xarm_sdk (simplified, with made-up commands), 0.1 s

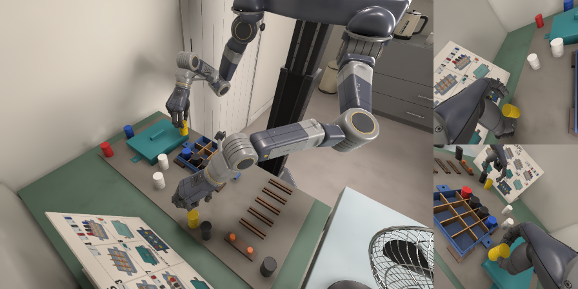R 438 -250 126, 0 0 -100, 95 31 0, 27, tips 15 26 124, 24 68 125, 6 68 125, -10 43 56, -22 42 51. L 668 26 110, -1 0 -100, -73 68 1, 56, tips 15 -11 124, 24 -82 125, 6 -82 126, -10 -41 65, -22 -39 59. Base. Camera 888 269 656, -57 -43 -70, -62 79 2
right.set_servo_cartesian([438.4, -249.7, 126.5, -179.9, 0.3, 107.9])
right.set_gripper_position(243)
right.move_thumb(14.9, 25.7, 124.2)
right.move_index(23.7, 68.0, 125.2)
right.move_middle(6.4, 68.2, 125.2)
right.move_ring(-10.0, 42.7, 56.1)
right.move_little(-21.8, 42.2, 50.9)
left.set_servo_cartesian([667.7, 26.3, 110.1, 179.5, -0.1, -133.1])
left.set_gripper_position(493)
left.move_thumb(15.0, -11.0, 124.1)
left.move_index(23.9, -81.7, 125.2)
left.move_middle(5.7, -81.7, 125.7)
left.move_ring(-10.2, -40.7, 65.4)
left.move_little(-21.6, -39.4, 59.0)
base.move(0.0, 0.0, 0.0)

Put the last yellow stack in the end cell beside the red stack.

right.set_servo_cartesian([450.2, -208.7, 126.7, -180.4, -0.3, 124.4])
right.set_gripper_position(107)
right.move_thumb(15.9, 41.0, 120.2)
right.move_index(22.8, 59.0, 123.0)
right.move_middle(6.4, 60.3, 122.4)
right.move_ring(-10.1, 42.9, 56.0)
right.move_little(-21.4, 42.2, 50.8)
left.set_servo_cartesian([688.1, 37.7, 97.1, 180.1, 0.1, -135.1])
left.move_thumb(15.1, -11.1, 124.1)
left.move_index(23.9, -81.2, 125.2)
left.move_middle(5.7, -81.8, 125.7)
left.move_ring(-10.2, -40.4, 65.0)
left.move_little(-21.3, -39.5, 59.0)
base.move(0.1, 0.0, 0.0)
